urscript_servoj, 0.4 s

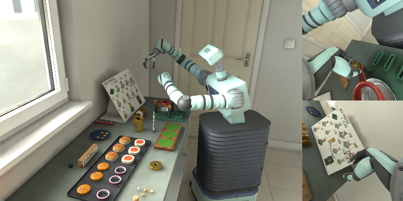R joints 111 93 -52 99 127 -110 71, 553 -340 1088, -1 1 -100, 100 0 -1, 40, tips 13 13 105, 18 66 106, 3 66 105. L joints 104 24 -57 87 143 -97 -20, 424 -115 902, -1 0 -100, 69 72 -1, 19, tips 17 -22 104, 16 -55 105, 4 -51 105. Torso joints 106. Base. Camera 871 1494 1531, -17 -92 -36, -98 17 1
servoj([1.9320, 1.6242, -0.9115, 1.7352, 2.2132, -1.9183, 1.2345]) # right
rq_move(127) # right
set_thumb([0.013, 0.013, 0.105]) # right
set_index([0.018, 0.066, 0.106]) # right
set_middle([0.003, 0.066, 0.105]) # right
servoj([1.8131, 0.4254, -0.9992, 1.5144, 2.5028, -1.6952, -0.3424]) # left
rq_move(196) # left
set_thumb([0.017, -0.022, 0.104]) # left
set_index([0.016, -0.055, 0.105]) # left
set_middle([0.004, -0.051, 0.105]) # left
set_torso([0.106])
set_base([0.000, 0.000, 0.0000])

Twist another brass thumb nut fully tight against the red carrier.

servoj([1.9325, 1.6247, -0.9113, 1.7362, 2.2139, -1.9185, 1.2352]) # right
set_middle([0.003, 0.065, 0.105]) # right
servoj([1.8124, 0.4237, -0.9967, 1.5152, 2.5064, -1.7013, -0.3535]) # left
rq_move(192) # left
set_thumb([0.016, -0.021, 0.104]) # left
set_index([0.016, -0.057, 0.105]) # left
set_middle([0.003, -0.052, 0.105]) # left
set_base([0.000, 0.000, -0.0002])
